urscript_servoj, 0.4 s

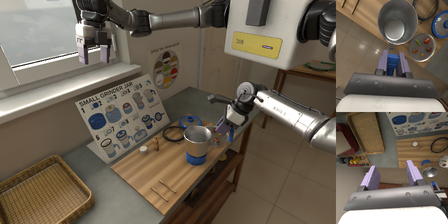R joints 82 32 -64 82 -108 101 117, 642 -209 460, 21 1 -98, -94 -29 -20, 66. L joints 53 43 -96 140 28 -74 -129, 302 80 202, 29 -34 -89, -77 -64 0, 23. Torso joints 594. Base. Camera 776 465 645, -44 -72 -53, -84 54 -3
servoj([1.4380, 0.5649, -1.1205, 1.4252, -1.8927, 1.7705, 2.0413]) # right
rq_move(76) # right
servoj([0.9260, 0.7434, -1.6805, 2.4373, 0.4902, -1.2857, -2.2550]) # left
rq_move(194) # left
set_torso([0.594])
set_base([0.000, 0.000, 0.0000])

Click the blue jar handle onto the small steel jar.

servoj([1.4383, 0.5641, -1.1208, 1.4243, -1.8931, 1.7704, 2.0414]) # right
rq_move(78) # right
servoj([0.8855, 0.7684, -1.7320, 2.3669, 0.4385, -1.1712, -2.3286]) # left
rq_move(252) # left
set_base([0.000, 0.000, 0.0004])
